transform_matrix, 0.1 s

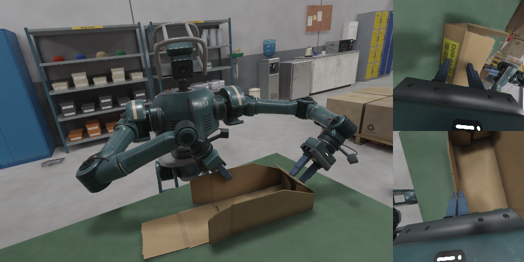R 385 44 92, -1 57 -82, 100 3 1, 2. L 451 257 71, 3 -76 -65, 1 -64 76, 40. Base. Camera 962 -172 475, -92 21 -34, 25 96 -10
right matrix: -0.028 1.000 -0.012 0.385 0.822 0.030 0.569 0.044 0.569 0.006 -0.822 0.092; gripper: 0.002
left matrix: 0.999 0.013 0.032 0.451 0.033 -0.645 -0.763 0.257 0.010 0.764 -0.645 0.071; gripper: 0.040
base: 0.000 0.000 0.000

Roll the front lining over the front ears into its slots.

right matrix: -0.039 0.999 -0.030 0.384 0.821 0.049 0.568 0.046 0.569 -0.002 -0.822 0.091; gripper: 0.000
left matrix: 0.999 0.021 0.024 0.451 0.032 -0.751 -0.660 0.248 0.004 0.660 -0.751 0.065
